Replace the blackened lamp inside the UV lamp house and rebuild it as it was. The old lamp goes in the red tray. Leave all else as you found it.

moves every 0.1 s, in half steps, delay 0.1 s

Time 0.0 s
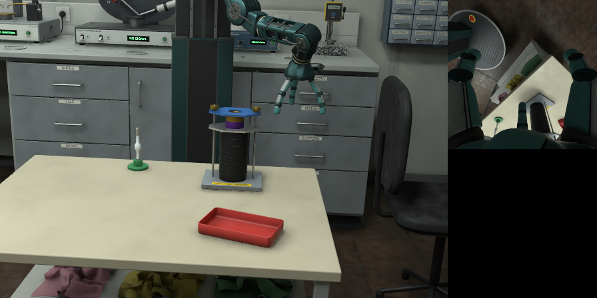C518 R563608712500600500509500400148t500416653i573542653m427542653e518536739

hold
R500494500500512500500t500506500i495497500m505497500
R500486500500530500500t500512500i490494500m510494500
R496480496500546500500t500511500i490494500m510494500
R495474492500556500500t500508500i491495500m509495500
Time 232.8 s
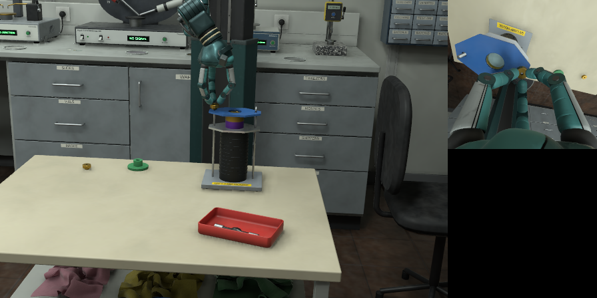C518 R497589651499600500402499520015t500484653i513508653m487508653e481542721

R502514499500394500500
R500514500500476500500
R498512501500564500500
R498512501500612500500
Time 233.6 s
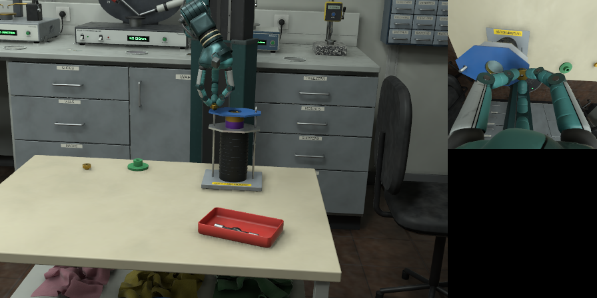C518 R497591651500600501419499559014t500485652i513508653m486508652e481544724

R500506500498608501500
R502498499497528499500
R500492500498440501500i499499500
R499492498500392500500
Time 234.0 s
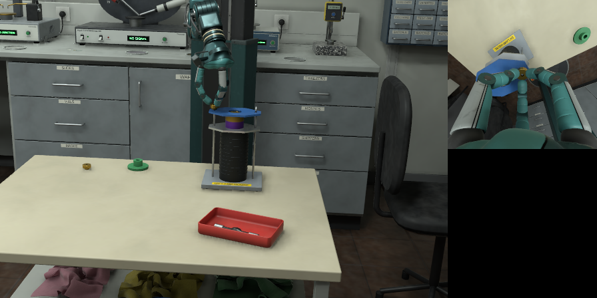C518 R497590651500600501451499587014t500485653i514508652m487508652e484547730

R498494497500380500500
R499496498499378498500
R499500498499378498500
R501508497500380500500
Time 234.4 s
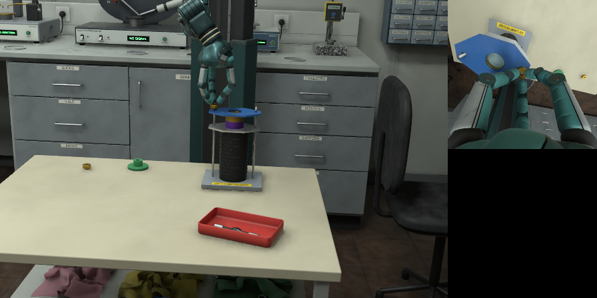C518 R497589651499600500402499519013t500485653i513507652m487507652e481542721

R501514497500396500500i501500500
R500514500500476500500
R498512501500564500500
R498512501500612500500i501500501m500500501
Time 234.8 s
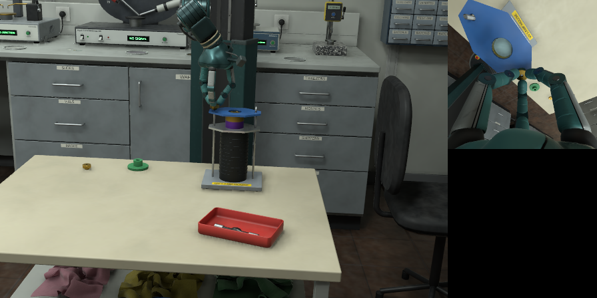C518 R497591650499600500403499477013t500485653i513507652m487507652e481535711

R500512500499624498500t500500499
R501512502499624498500
R503512501500624500500m499501501
R502510499498624501500
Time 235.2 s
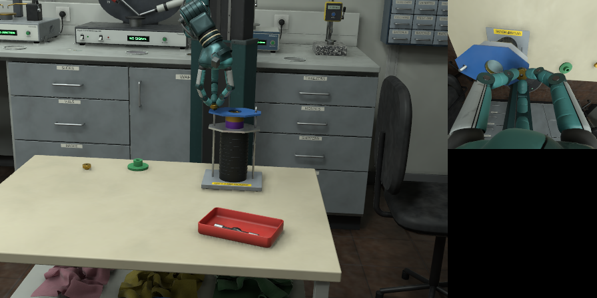C518 R497591651500600501419499559013t500484652i513508653m488507652e481544724

R502506499497608499500m498501502
R502498499497528499500
R501492497498438501500t500501500m498501502
R498492497498392501500
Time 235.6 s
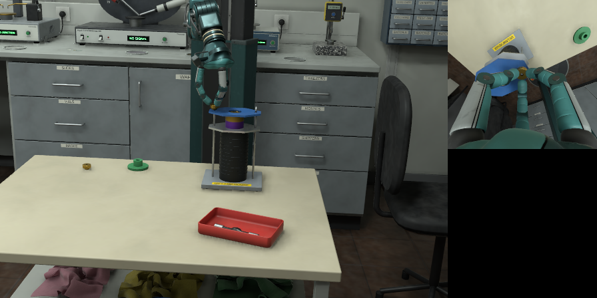C518 R497590651500600501451499587015t500484652i514508653m486508653e484547730

R498494497497380499500m500500499
R499496498499380498500
R501498497500380500500m501500499
R501508497500378500500
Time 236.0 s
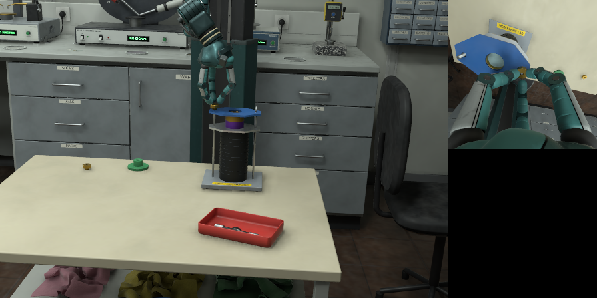C518 R497589651499600500402499520014t500485652i514508653m486508652e481542721

R502516499502394499500
R500514500502476499500
R499512498500564500500
R500512500498612501500t500499501
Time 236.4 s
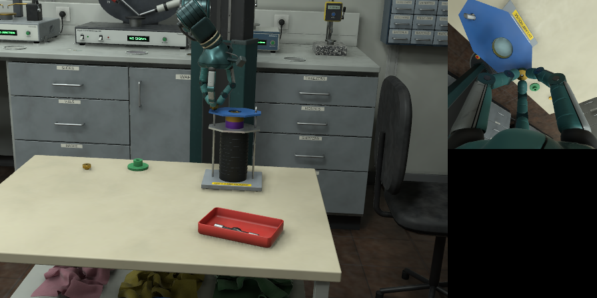C518 R497591650499600500403500477014t500485652i514508653m486508652e481535711

R500512500498624501500
R500512500499626498500m500500501
R500512500499624498500i499500499
R500510500498624501500
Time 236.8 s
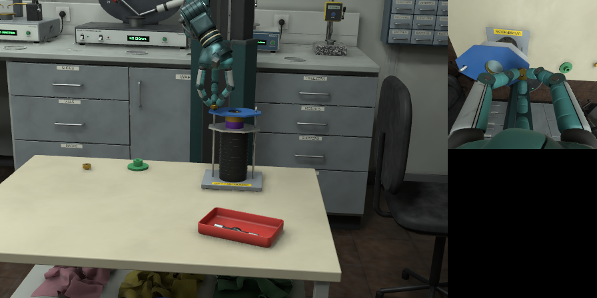C518 R497591651500600501419500559014t500485652i514508653m487508652e481544724

R502508499498616501500
R501508497497576499500m500500502
hold
hold
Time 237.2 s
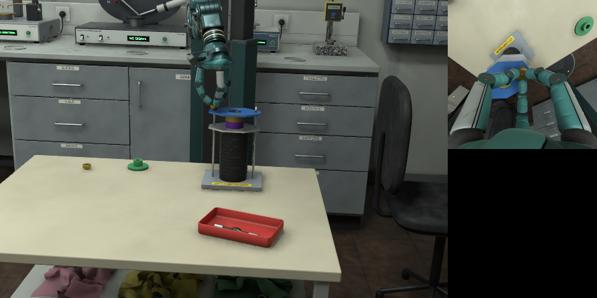C518 R497591651501600501471500596014t500485653i513508652m487508652e484547731

R501508497498502501500
Ri500500501
hold
R499508498498498501500
R499502498498462501500
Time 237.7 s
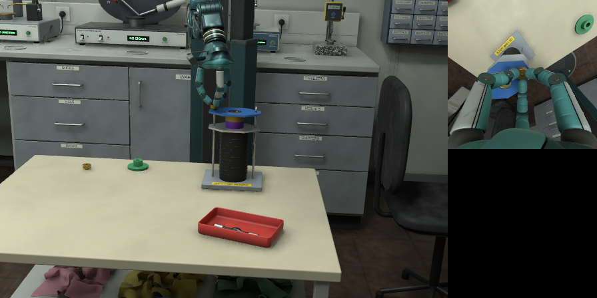C518 R497591651500600500472500596013t500485653i513508653m487507653e485548731

R499494498501416502500m499501501
R498492497500388500500m499501500
R498492497499380498500
R499496498499380498500m500500499
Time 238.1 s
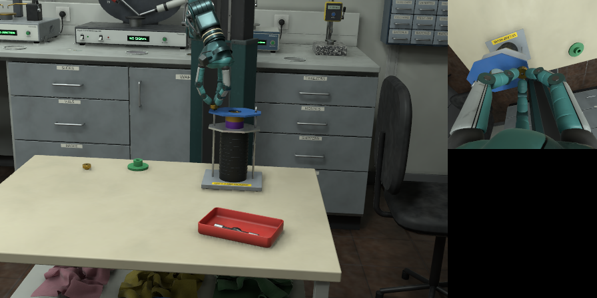C518 R497590651499600501429499571014t500484653i513508653m487508654e482546727

R499498498499380498500
R501506497500380500500
R501514497500386500500
R502516499500458500500
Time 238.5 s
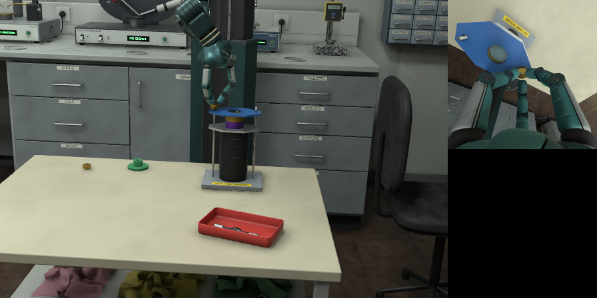C518 R497590651499600500400499492014t500484653i513508653m487508653e480538715

R500512500499550498500
R498512501500606500500t500500499
R500512500500622500500
R502512499500624500500i500500499
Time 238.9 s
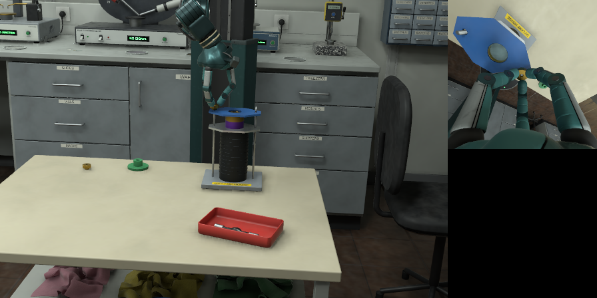C518 R497591651499600500400499504014t500484653i513508653m487507652e480539716

R502512499497624499500t500501500
R502510499497624499500t500500501i499499499
R502506499497618499500t500504498i493496497m505497498
R501498497497546499500t500505498i492496497m506497498
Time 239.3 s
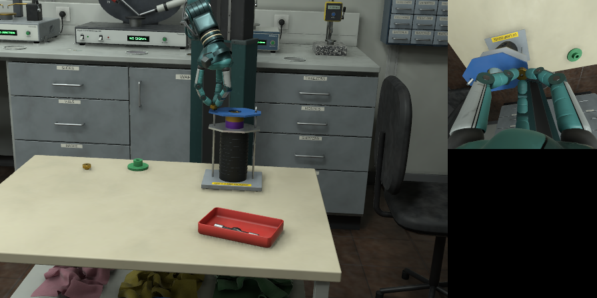C518 R497591651500600501439499579014t500484652i513508652m487507652e483546728

R501492497498454501500i493496497m506496497
R501490497498396501500t500504498i492495496m507496496
R501492497497382499500t500505498i491495495
R501494497499380498500t500503499i493496496m504498498
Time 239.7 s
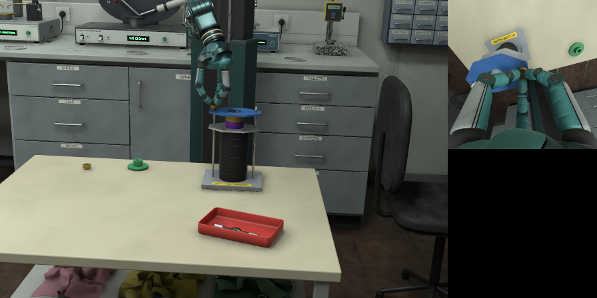C518 R497590651499600501429498571008t500487651i511506652m490506650e482546727

R499498498500378500500t500495503i507504503m494504504
R501506497500378500500
R499514498500386500500
R500514500501458497500i502501501
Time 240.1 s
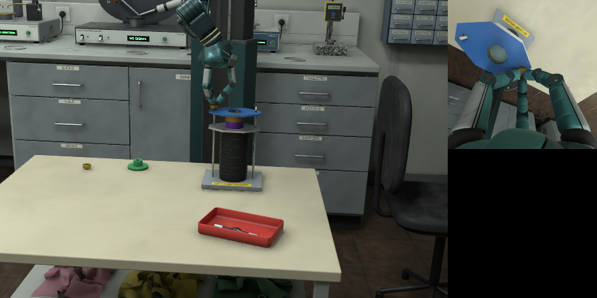C518 R497590651499600500400499491010t500486652i511506651m489507652e480538715

R499514498500550500500i502501501
R498516501500608500500
R498516501500622500500m498501502
R500516500500624500500i503502502
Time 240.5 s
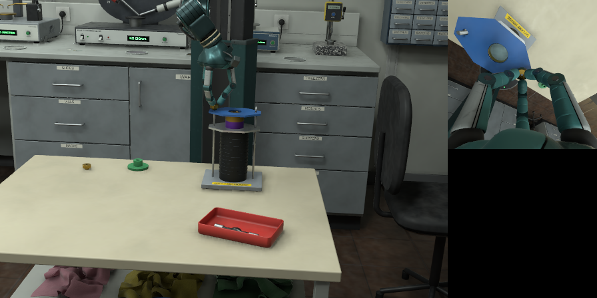C518 R497590650499600500400499504012t500485653i512507651m488507651e480539716

R500514500500624500500
R500514500497624499500i504502502m497502502
R500510500497618499500
R502504499497546499500i504503503m496502503
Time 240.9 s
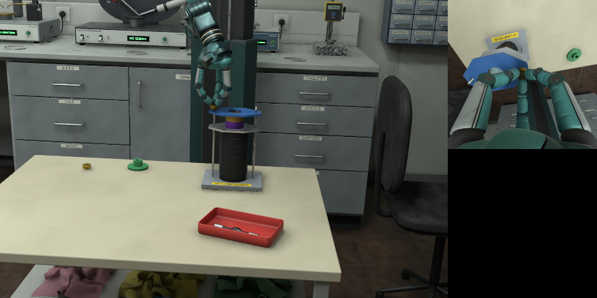C518 R497590651499600501439499579011t500485653i511507651m488507651e483546728

R502496499498454501500i503502502
R499492498500398500500i499500500
R499494498499380498500i498499499m498501501
R499496498497378499500m501499499
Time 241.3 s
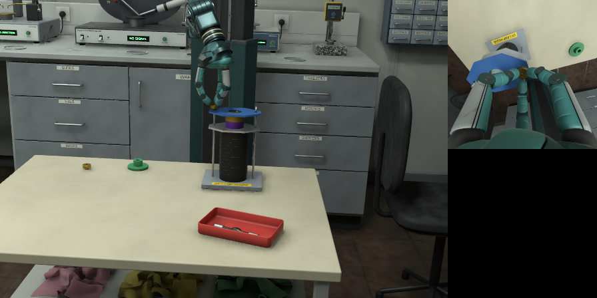C518 R497590651499600501430499571016t500485653i515509654m485509654e482546727

R499498498497380499500
R501506497500380500500
R501514497502386499500
R501514497502458499500
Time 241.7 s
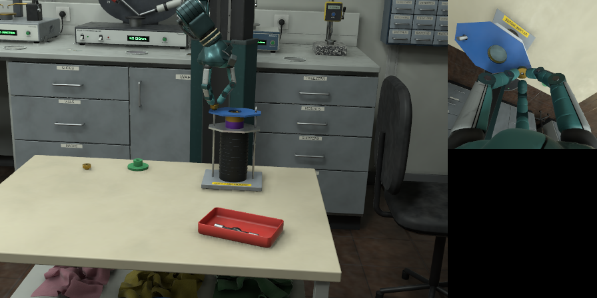C518 R497590651499600499400499491015t500485653i514508653m486508653e480538715

R499512498500550500500
R498512501498606501500
R498510501498622501500m502499500
R500512500500624500500
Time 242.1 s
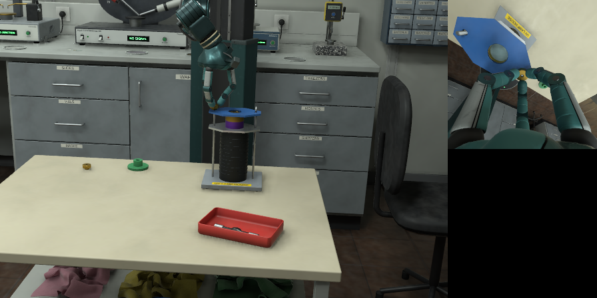C518 R497591650499600500400499504015t500485653i514508653m486508653e480539717

R500512500499624498500
R500508500497624499500i499500499m501499499
R500506500498622501500
R502506499497584499500
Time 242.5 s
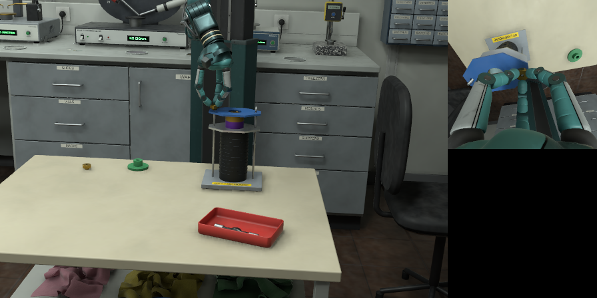C518 R497591651500600501439499579014t500485653i514508653m486508653e483546728

R499506498497538499500
hold
Rm501499500
R500504500498498501500
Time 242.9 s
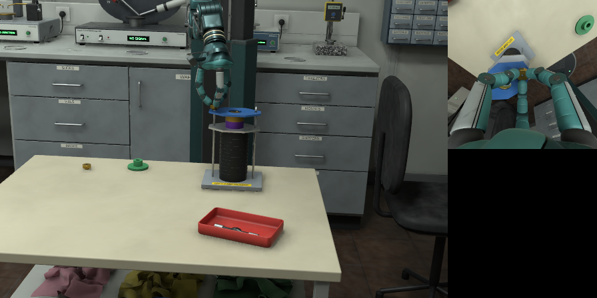C518 R497591651500600500472500596014t500485652i514508652m486508652e485548731

R500500500500464500500t500499500i498499500
R498492501500416500500
R497490499500388500500
R498492497498380501500
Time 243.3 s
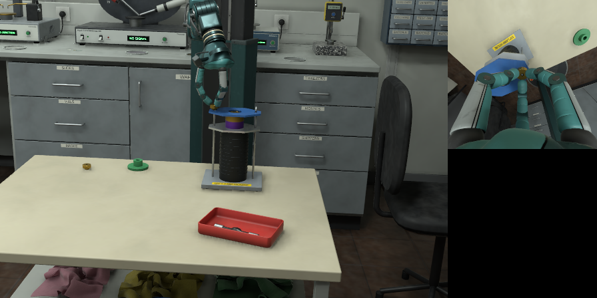C518 R497591651500600501446499584013t500484653i513507652m487507652e483547730

R501498497500380500500t500501500i501500500m499500500
R501500497499380498500
R501506497499380498500
R499514498500386500500
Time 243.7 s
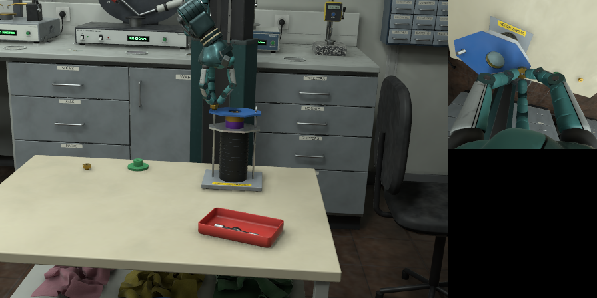C518 R497590651499600500401499513013t500485653i513507652m487507652e480541718

R500514500502458499500
R500512500502550499500
R498512501500606500500t500499500m500500501
R498512501500622500500
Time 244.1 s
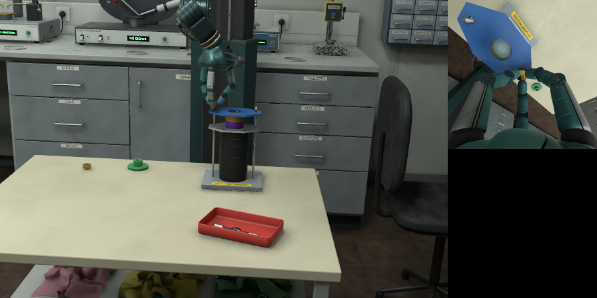C518 R497591650500600500401500483013t500485652i513507652m487508652e480537713

R501512502500624500500
R501512502500624500500i501500501
R500510500498624501500
R502508499498618501500m499500502
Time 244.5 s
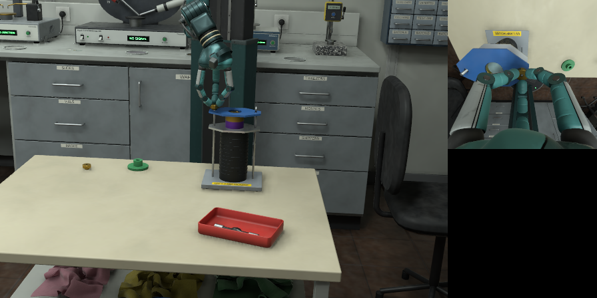C518 R497591651500600501423499564013t500485652i513508652m487507652e482545726

R502500499497546499500t500500501
R502492499497452499500
R499492498498396501500
R498494497498382501500m500500499
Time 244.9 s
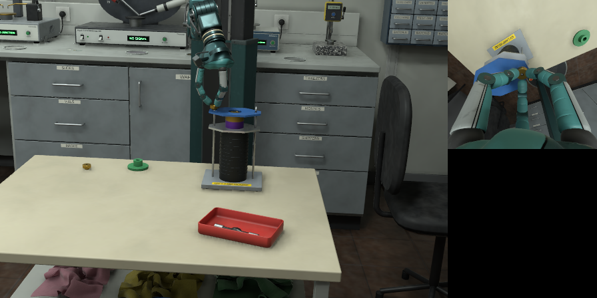C518 R497590651500600501446499584015t500484653i514508653m486508653e483547729

R499498498499380498500
R499498498499380498500t500500499
R501506497500378500500
R501514497500386500500
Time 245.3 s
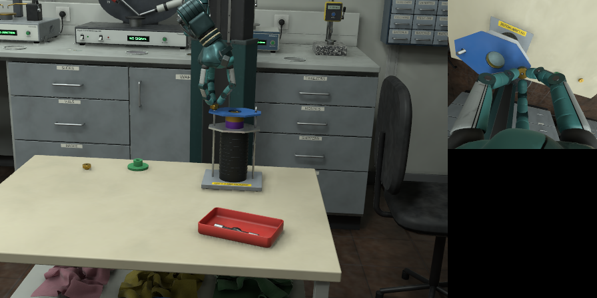C518 R497590651499600500401499513014t500485653i514508653m487508653e480541719

R502514499502458499500
R500512500500550500500i499500499
R498512501500606500500
R499510503500622500500t500500501
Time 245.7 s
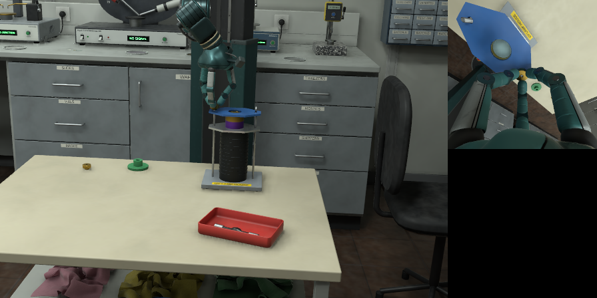C518 R497591650499600500401499483015t500484652i514508653m486508652e480537713

R501510502500624500500
R503510501500624500500m500500501
R503510501497624499500t500501500
R503506501497618499500
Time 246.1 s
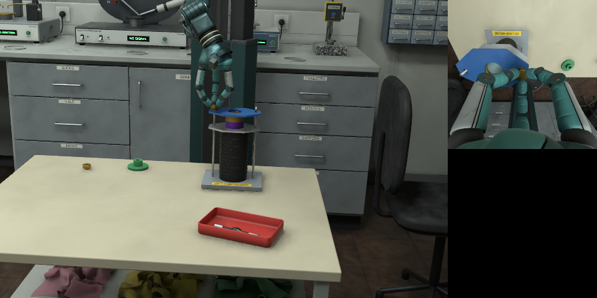C518 R497591651499600501423499564014t500484653i514508652m487508652e482545726

R502498499497546499500
R502492499498454501500
R499492498498398501500
R498494497498380501500
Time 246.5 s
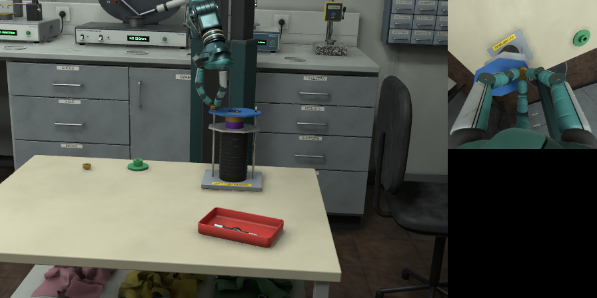C518 R497591651500600501446499584014t500485653i513508652m487508653e483547730

R498496497499378498500
R499498498499380498500
R501506497500380500500
R501514497500386500500
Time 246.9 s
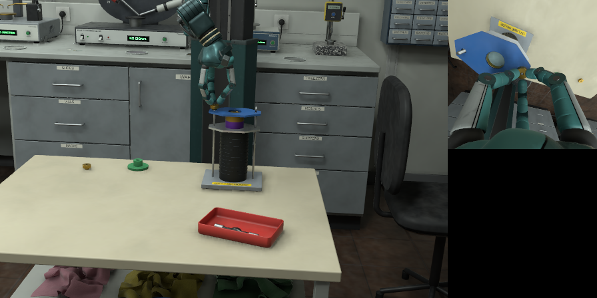C518 R497590651499600500401500513014t500485653i513508652m487508653e480541719

R502514499502458499500
R500514500500550500500t500499500
R498514501500606500500
R500514500500622500500
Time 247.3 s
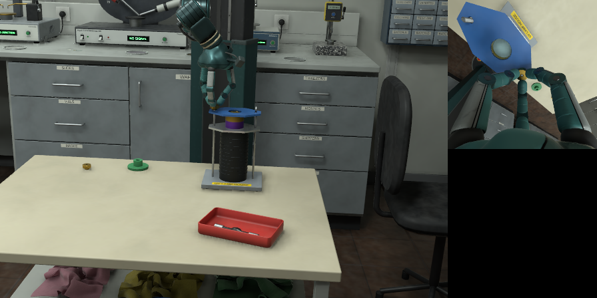C518 R497591650499600500401499483014t500485652i513508652m487508652e480537713

R500512500500624500500
R502512499498624501500
R502512499498624501500
R500508500497620499500
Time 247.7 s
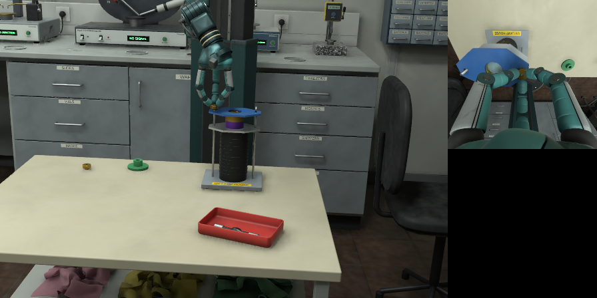C518 R497591651499600501423499564014t500485652i513508652m487508652e482545726

R502508499497584499500
R501508497496538500500
hold
Rt500499501
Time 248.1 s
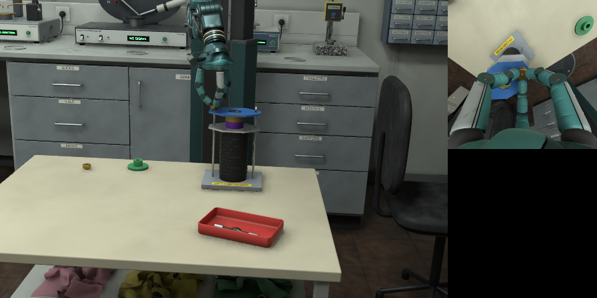C518 R497591651500600500471500596013t500485652i513508652m487507652e485548731

R501506497500500500500i500500501m499501501
R499500498501464502500
R499494498500416500500
R499492498500388500500
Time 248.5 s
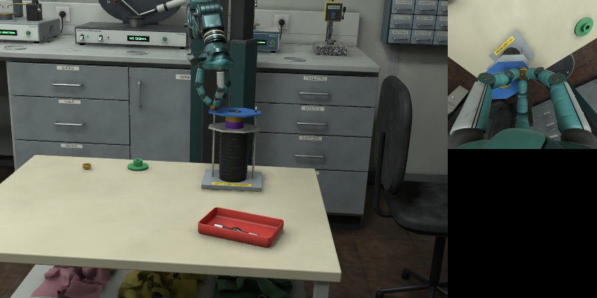C518 R497591651499600501463499593014t500485653i514508653m487508653e484547731

R499492498499380498500
R499496498499378498500
R499498498499380498500m501500500
R501506497500380500500i500500499
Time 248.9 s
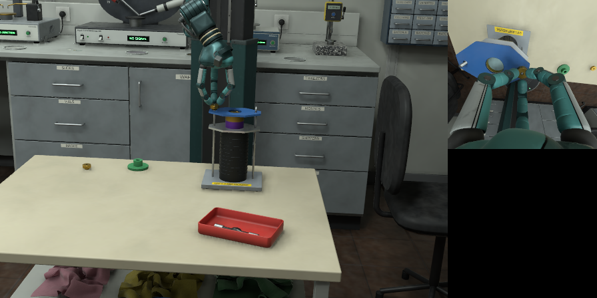C518 R497590651499600500406499534015t500484653i514508653m486508653e481543722

R501514497500386500500
R502516499500458500500
R500512500500550500500
R498512501500606500500t500500499
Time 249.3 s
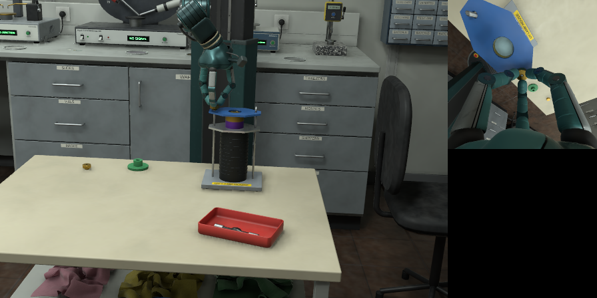C518 R497591650499600500405499469014t500484653i513508652m486508653e481535711

R498512501500622500500
R500512500500624500500
R502512499497624499500t500501500
R502510499497624499500i500500501
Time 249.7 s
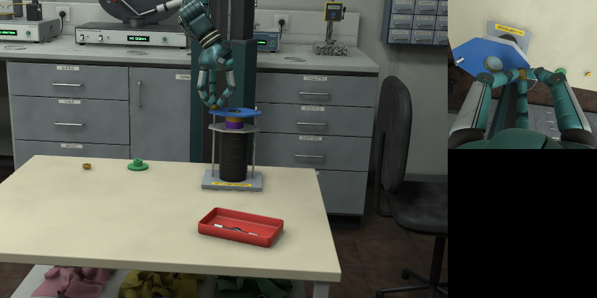C518 R497591651499600501411499546014t500484652i513508652m487507652e481543723

R502506499497618499500
R502500499498546501500
R502492499498454501500t500501500
R499490498500398500500i499499500
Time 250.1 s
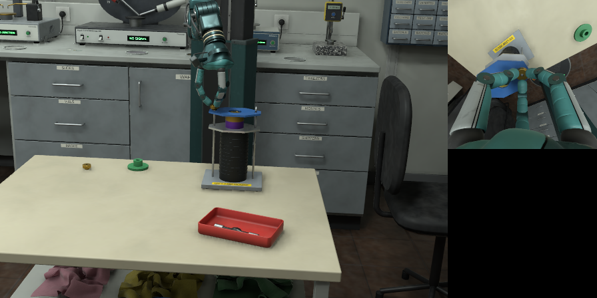C518 R497591651500600501459499591015t500484652i514508653m487508653e484547730

R498492497497380499500
R499498498499378498500
R499500498499380498500
R501506497500380500500
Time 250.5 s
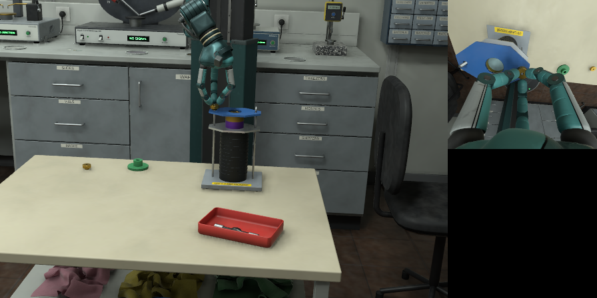C518 R497590651499600500406499534013t500485652i513507653m487508653e481543722

R501514497500386500500
R502514499500458500500
R500512500500550500500i501501500
R499514503500606500500i502501500m501500499
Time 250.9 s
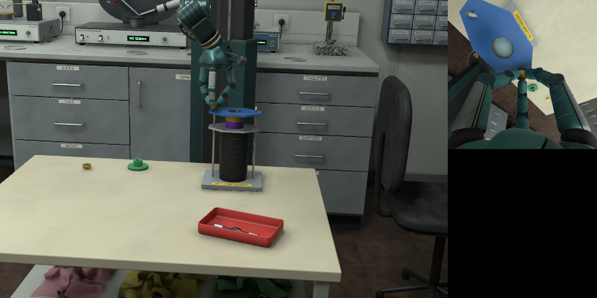C518 R497591650499600499405499469013t500485652i512507652m486508653e481535711

R499514503500622500500
R501512502499624498500t500499501i502501501
R501512502499624498500i502501501
R503510501500624500500m500500501
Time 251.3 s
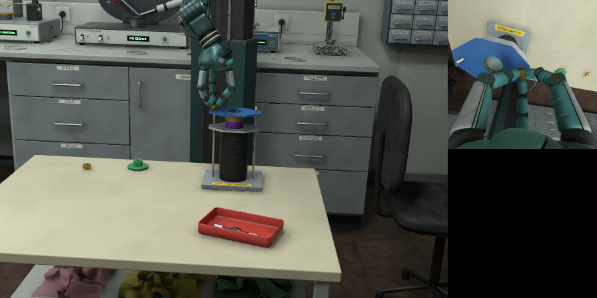C518 R497591650499600500411499546013t500485652i513507652m487508652e481544723

R503506501500618500500
R502500499497546499500
R502492499497454499500
R499490498498398501500i499500500
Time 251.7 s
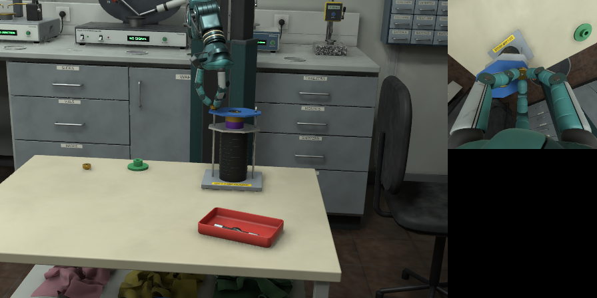C518 R497591651500600501459499591014t500485653i514508653m487508652e484547730

R498494497498380501500
R499498498500378500500
R499498498499380498500
R501506497499380498500
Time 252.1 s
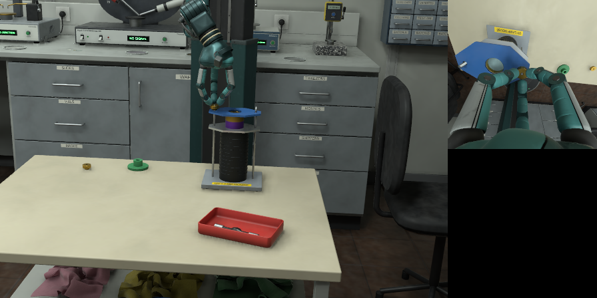C518 R497590651499600500406499534015t500484653i514508653m486508653e481543722

R501514497500386500500
R502514499502456499500
R499512498500550500500t500501499
R498512501500606500500
